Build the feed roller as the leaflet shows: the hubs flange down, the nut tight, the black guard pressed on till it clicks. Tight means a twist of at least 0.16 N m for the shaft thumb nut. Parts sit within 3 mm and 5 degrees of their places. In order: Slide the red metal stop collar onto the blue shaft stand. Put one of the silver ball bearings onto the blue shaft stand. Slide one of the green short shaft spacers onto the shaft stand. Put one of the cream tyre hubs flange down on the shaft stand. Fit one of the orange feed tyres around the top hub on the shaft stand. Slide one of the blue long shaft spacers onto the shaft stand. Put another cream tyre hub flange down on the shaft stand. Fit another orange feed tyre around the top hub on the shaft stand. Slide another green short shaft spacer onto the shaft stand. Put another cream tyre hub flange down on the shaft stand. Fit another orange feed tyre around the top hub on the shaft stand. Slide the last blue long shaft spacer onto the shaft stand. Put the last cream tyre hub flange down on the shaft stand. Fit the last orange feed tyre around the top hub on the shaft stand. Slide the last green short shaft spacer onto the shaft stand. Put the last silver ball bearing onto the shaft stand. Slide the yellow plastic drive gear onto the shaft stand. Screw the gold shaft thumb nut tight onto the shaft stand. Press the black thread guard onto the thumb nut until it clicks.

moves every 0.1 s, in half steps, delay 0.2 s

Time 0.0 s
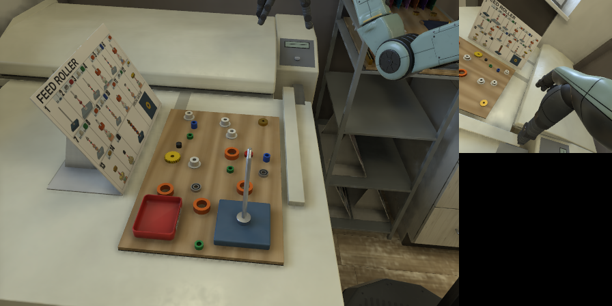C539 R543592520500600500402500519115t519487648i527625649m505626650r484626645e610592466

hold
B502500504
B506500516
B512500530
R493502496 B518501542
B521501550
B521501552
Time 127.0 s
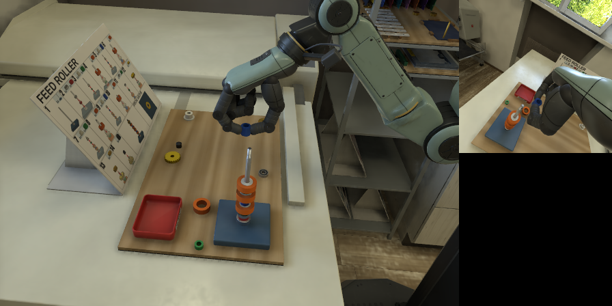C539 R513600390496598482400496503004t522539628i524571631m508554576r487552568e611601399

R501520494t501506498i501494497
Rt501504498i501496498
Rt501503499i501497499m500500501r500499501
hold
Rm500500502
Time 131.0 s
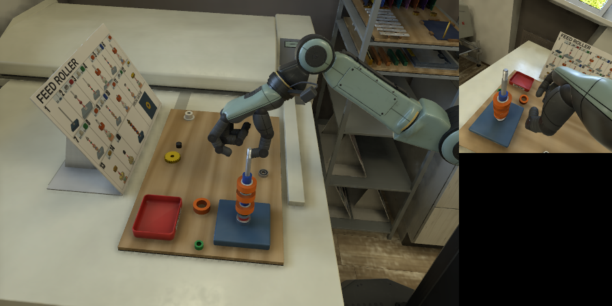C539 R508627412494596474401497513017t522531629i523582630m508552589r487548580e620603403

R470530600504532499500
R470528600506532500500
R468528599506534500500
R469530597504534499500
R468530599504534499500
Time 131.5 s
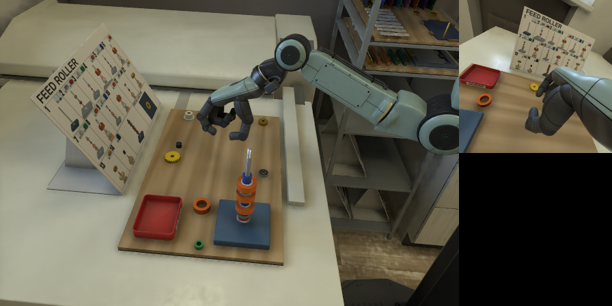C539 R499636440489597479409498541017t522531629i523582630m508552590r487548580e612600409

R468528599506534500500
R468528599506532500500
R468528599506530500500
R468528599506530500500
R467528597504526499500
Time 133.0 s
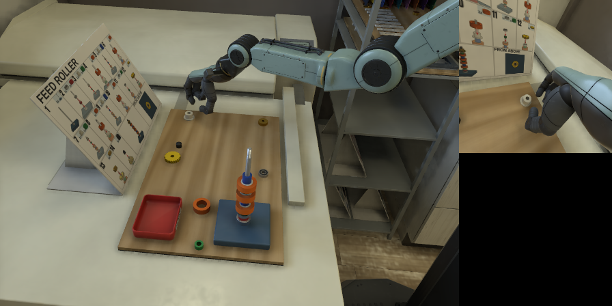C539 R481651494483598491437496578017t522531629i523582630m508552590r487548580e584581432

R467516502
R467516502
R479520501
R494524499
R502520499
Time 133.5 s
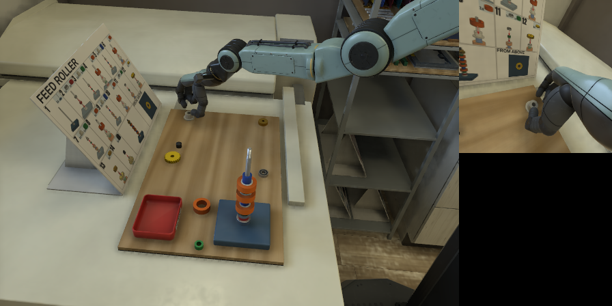C539 R473656494483598491437497578017t522531629i523582630m508552590r487548580e574572436

R502516500
R500510500
hold
hold
Rt500502500i500498500
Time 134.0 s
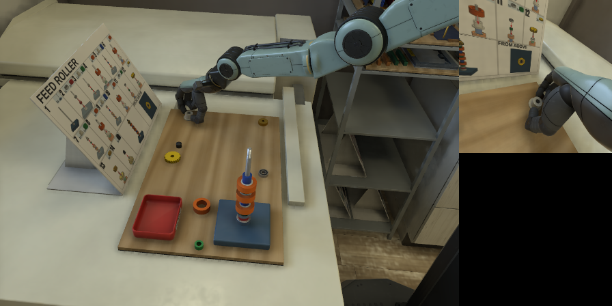C539 R474660494483598491437496578017t522531629i523582630m508552590r487548580e572569437

Rt500505500i500495500
hold
Ri500495500
Ri501495500
Rt500501500i501495500
Rt500498499i500499499
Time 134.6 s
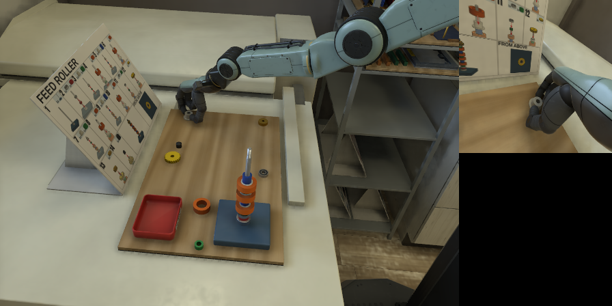C539 R474660494483598491437496578010t522535629i523577631m508552590r487548580e572569437

Rt500501498i500498498m500500498r500501498
Rt501504498i501496498m500499496r500500496
Rt501506498i501496498
Rt501506498i501494498m500500496r500500496
Rt500506498m500500496r500500497
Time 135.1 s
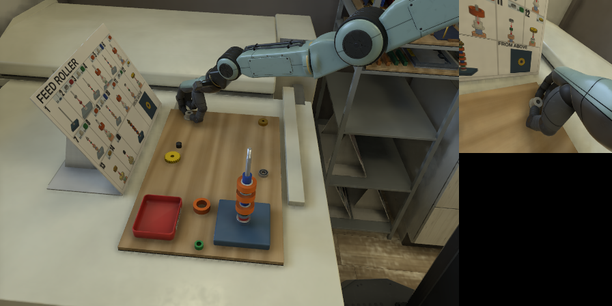C539 R474660494483598491437496578008t522536628i524574630m508552587r487548577e572569437

Ri501493498m500500496r500500497
Rm500500496r500501497
Rm500500496r500501497
R500496500
R500480500t501506498m500500497r500501497
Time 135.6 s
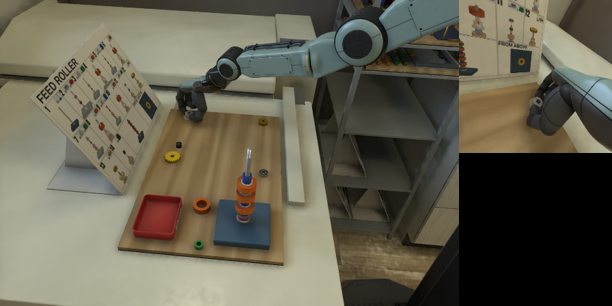C539 R474660494483598491437496578007t522536628i524574631m508552581r487549572e572569437

R500464498
R506462483500498500500m500501498
R512466470500496500500i501493497r500501498
R513470464m500502499r499502499
R515470458498494500500m500501499
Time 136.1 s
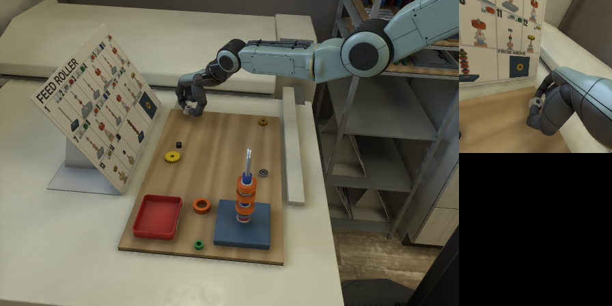C539 R474653491483598491437496577008t523536628i524574631m508553577r487550569e579578432

R519468443498490500500
R522466431500488500500
R526462422500484498500
R530456415499480498500
R530454409498476500500
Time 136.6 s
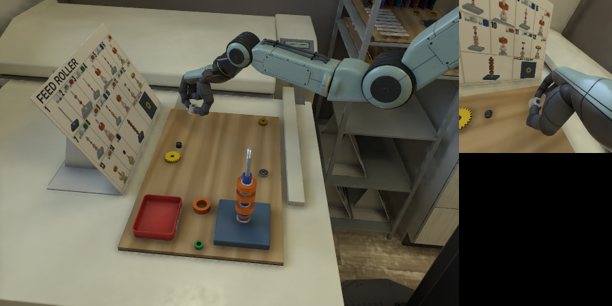C539 R480643477483598490431496572008t523536628i524574631m508554576r486552568e591589422

R530454409498474500500
R530454409499474498500
R530454409497472497500
R530454409496472499500
R530454409498472500500
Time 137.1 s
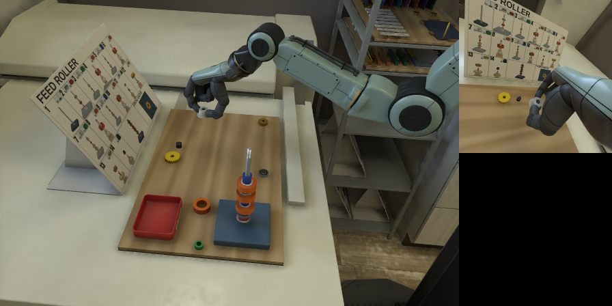C539 R489630452486598487417496555008t523536628i524574631m508554576r486552568e602597412

R532454409499472498500
R530452409499470498500
R530452409498472500500
R530454409496474499500
R530454409497474497500
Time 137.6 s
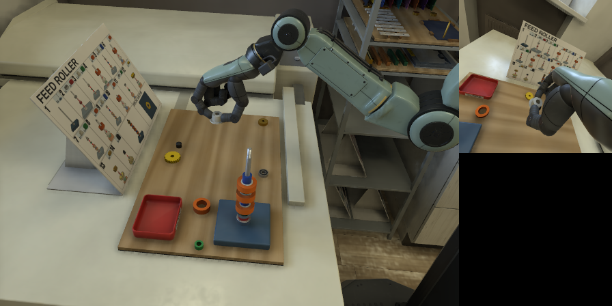C539 R499617427490598484405495531008t523536628i524574631m508554576r486552568e609600406

R530454409499476498500
R530454409499478498500
R530454407499480498500
R529460410498482500500
R527470418496486499500
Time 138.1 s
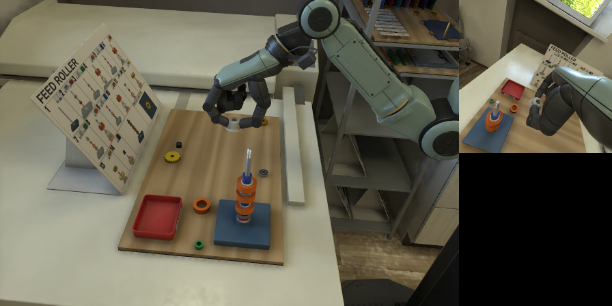C539 R509603400494598482400496509008t523536628i524574631m508554576r486552568e610600401

R519494441497492497500
R507520471
R500524492
hold
R500502500
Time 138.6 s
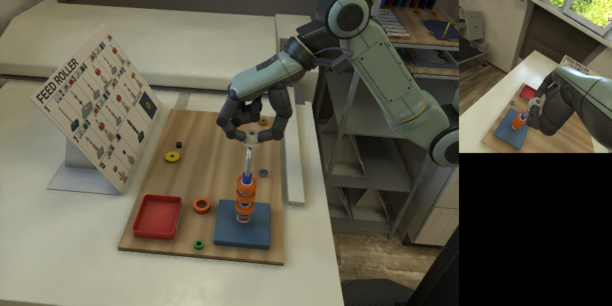C539 R514602387496598481400497502008t523536628i524574631m508554576r486552568e613601398

hold
hold
R498500500
hold
R498508501
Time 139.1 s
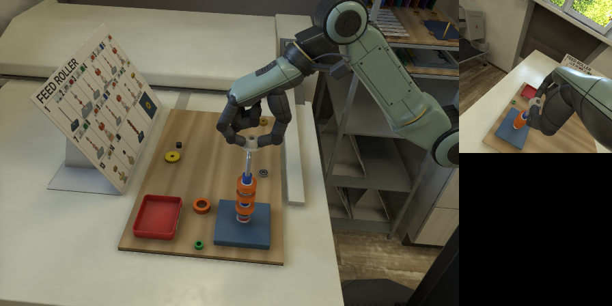C539 R514602387497598481400497502008t523536628i524574631m508554576r486552568e613601398

R500518500
R500522498
R500524498
R500524500
R502526500
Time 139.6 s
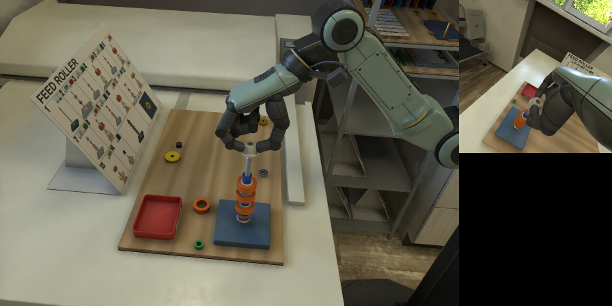C539 R514607387497598481400497502008t523536628i524574631m508554576r486552568e616602398

R500534500
R500550500
R500550500
R502536500
R502520500
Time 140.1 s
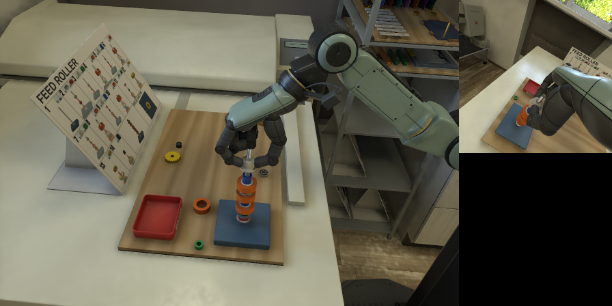C539 R514618387497598481400497502008t523536628i524574631m508554576r486552568e622603398

hold
hold
Rt501505498
Rt500502499i500497498
Rt500499500i500501500
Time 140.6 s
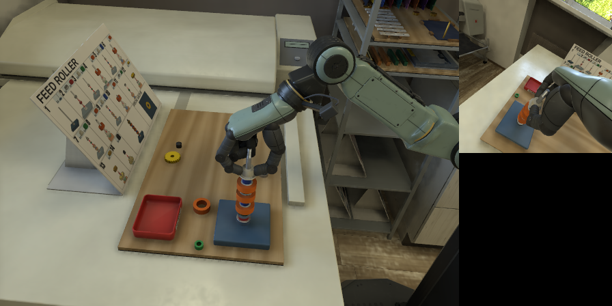C539 R514620387497598481400497502008t523536628i524574631m508554576r486552568e623603398

hold
Rt500499500i500501500
Rt500499500
Rt500498500i500502500
Rt500493500i499507500m500499502r500499502
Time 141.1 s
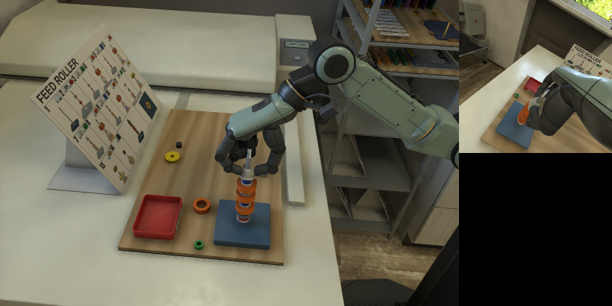C539 R514620387497598481400497502011t523535629i524576631m508554576r486552568e623603398

Ri499508500m500499507r500498506
Rt500496500i499505500m500498509
Rt499500500m500499509r501499506
R500496515t500501500m500500507r501499506
R502492533r501499505
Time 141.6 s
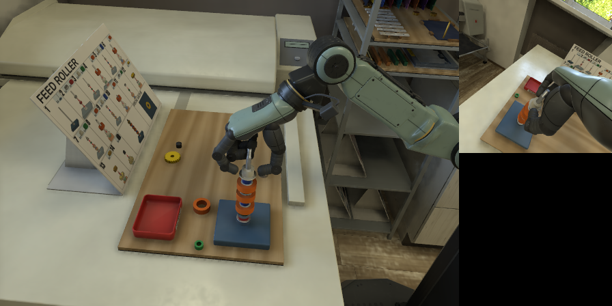C539 R514620387497598481400497502020t523528629i523583631m508552585r486550574e623603398

R492504546501492502500r500499504
R479522550503482503500i500501500
R469534540506474501500t500496500i500504499m500500501
R467538523506468501500t499494500i499506499
R470538511505466503500i499505500
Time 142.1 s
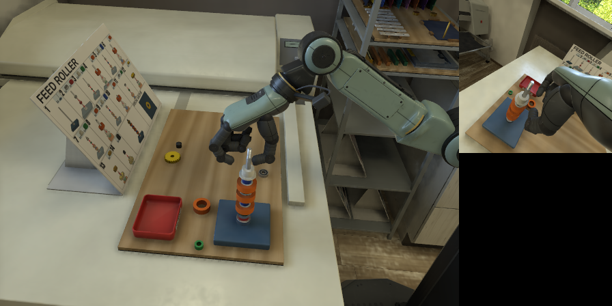C539 R510624398498598483401496490021t523528629i523584631m508552589r487549580e619602400

R473536509507466504500
R475534508507464504500
R475532508507464504500
R475532510507464504500
R475532508505464503500
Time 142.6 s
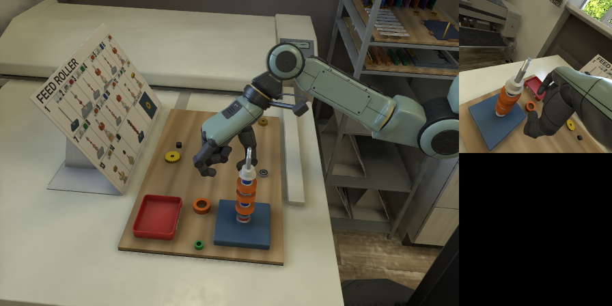C539 R501635401500599489412495453028t522523629i522589631m508552590r487549580e608600404

R473534508505464503500
R473538509507464504500
R470542513507468504500
R463548515505470503500
R465544514504480501500
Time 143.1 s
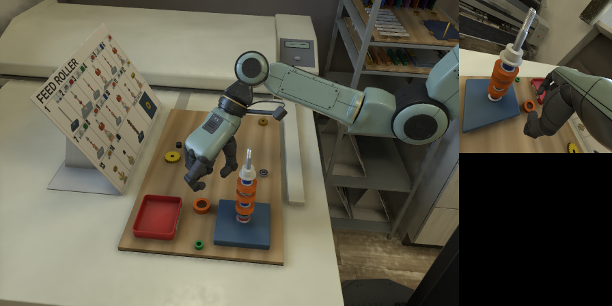C539 R494645403500600494430496428028t522523629i522589631m508552590r487549580e595594409

R472534511502492500500
R484520506
R496506501
hold
hold
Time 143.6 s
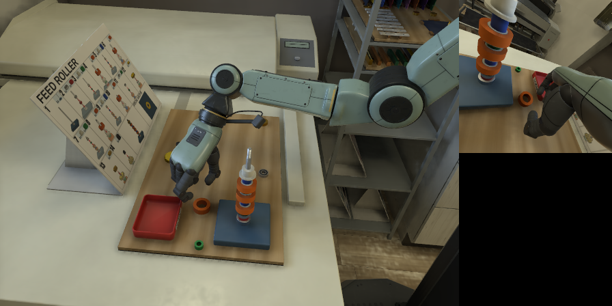C539 R488652406500600496438497422028t522523629i522589631m508552590r487549580e585589412

R501508490
R503514480
R507518473
R507516473
R504520483
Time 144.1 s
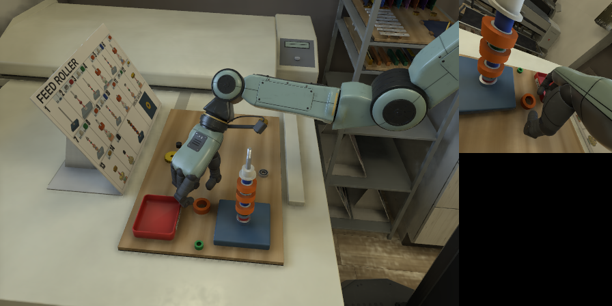C539 R489655402500600496438497422028t522523629i522589631m508552590r487549580e587590410

R501524494
R500524500
R500518502
R500510500
hold
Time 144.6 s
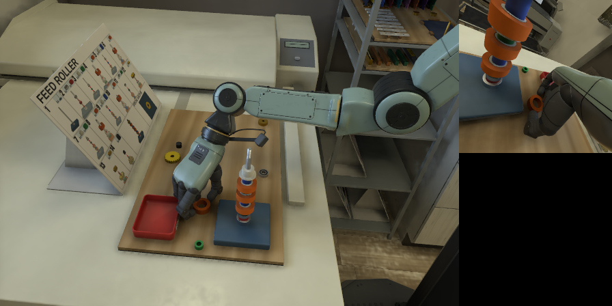C539 R490661400500600496438497422028t522523628i522589631m508552590r487549580e587590409

hold
Rt500501500i500498500
Rt501504500i501495500
hold
Rt501505500i501495500
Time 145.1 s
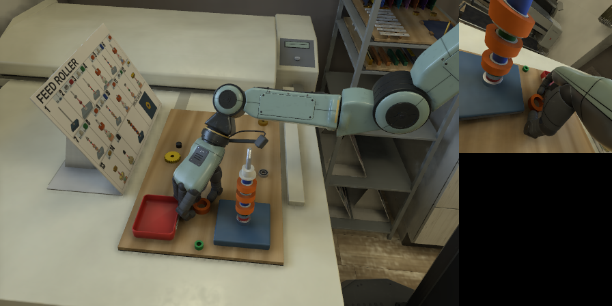C539 R490661400499600496438497422025t522525628i522586631m508552590r487549580e587590409

Ri500495500
Rt500503500i500495500
Rt500499500i500499499
Rt500503499i501496498m500500498r500500498
Rt500506498i501493497m500499496r500500496
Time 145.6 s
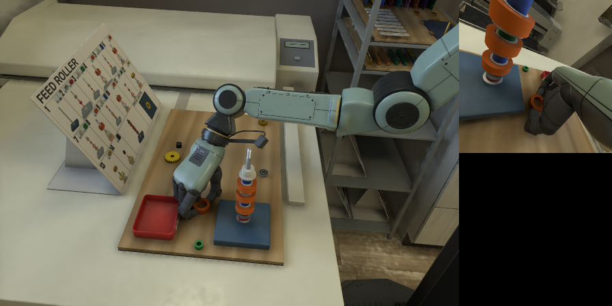C539 R490661400499600496438497422020t522527629i523582631m508552590r487549580e587590409

Rt501508498i501492497
Rt501508498i502491497m500500496r500500496
Rm500500496r500500497
Rm500500496r500500497
Rm500500496r500501497
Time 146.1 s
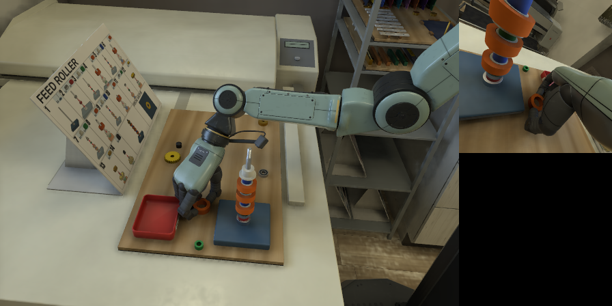C539 R490661400499600496438497422018t523529628i523582630m508552584r487549574e587590409

hold
R500498500i501490497m500500496r500501497
R500482500
R500462500m500501497r500501497
R504440499500506500500
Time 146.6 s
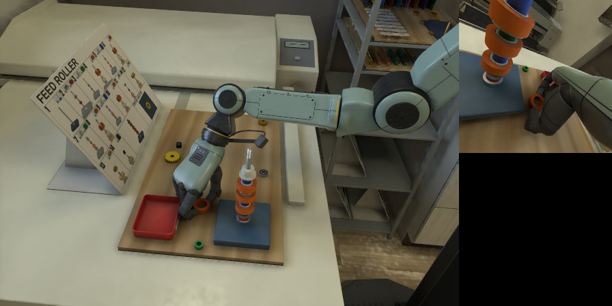C539 R490660400499600496438497422018t523530629i523582631m508552578r487550570e587590409

R509422496500512500500
R512410495500520500500m500502499r500501499
R514408495500528500500
R514412493499532498500
R512418493499534498500
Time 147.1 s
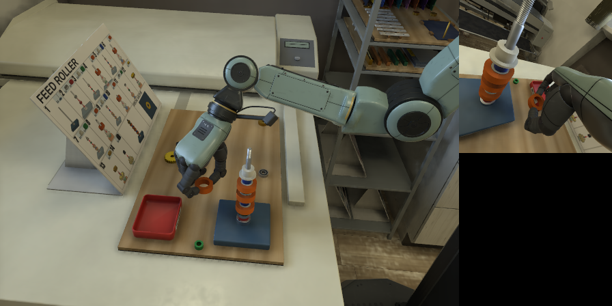C539 R492636399498600497424496435019t523530629i523582631m508554576r487552568e595594407

R512422495500536500500
R512426495500536500500
R512428495500534498500
R512426495500534498500
R517426492500534500500
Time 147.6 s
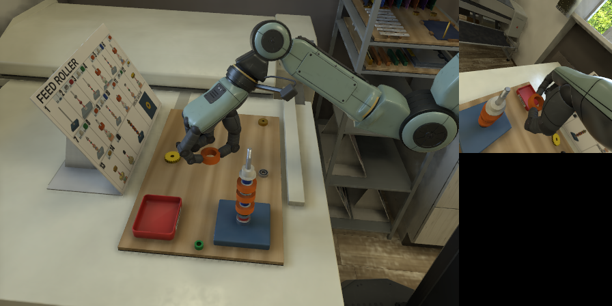C539 R496617398497600497408496460019t523530629i523582631m508554576r487552568e600597403

R522428487500534500500
R539436477500534498500
R558446466500534498500
R566476461500528498500
R563508463500518498500
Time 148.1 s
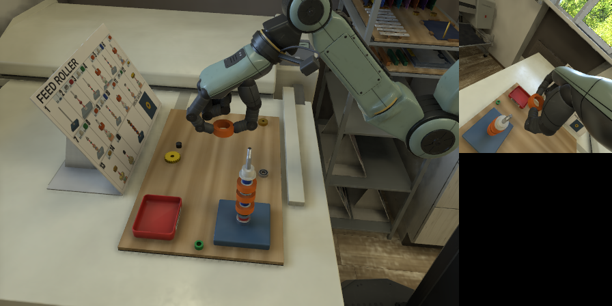C539 R507597392495600498400495496019t523530629i523582631m508554576r487552568e603598398

R541528476500510498500
R515534489
R500524498
hold
hold
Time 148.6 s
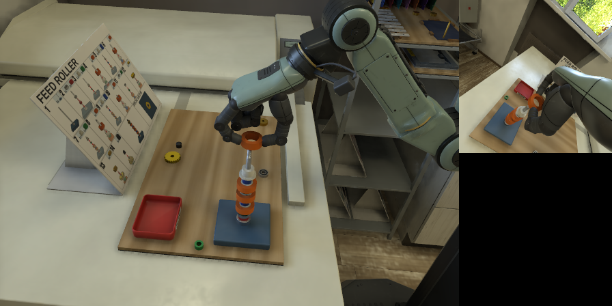C539 R514603388496600499400496502019t523530629i523582631m508555576r487552568e613601396

hold
hold
hold
hold
R499506498
R499528498
